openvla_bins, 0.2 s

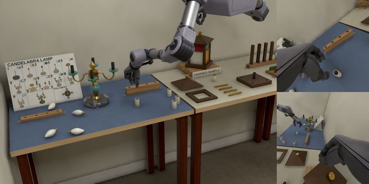R 426 -476 2180, 0 100 8, -100 0 1, 0, tips 15 41 124, 21 52 125, 5 49 125, -12 41 60, -27 39 55. L -20 -49 1847, 5 92 40, 38 35 -86, 42, tips 15 -18 124, 23 -75 125, 5 -75 125, -11 -40 67, -27 -38 60. Base. Camera 831, -5 -92 -40

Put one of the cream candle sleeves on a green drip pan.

128 128 128 128 128 128 0 128 128 128 128 128 128 128 128 128 128 128 128 128 128 128 134 154 137 128 135 131 110 128 128 128 128 128 128 128 128 128 128 128 128 128 128 128 128 128 128
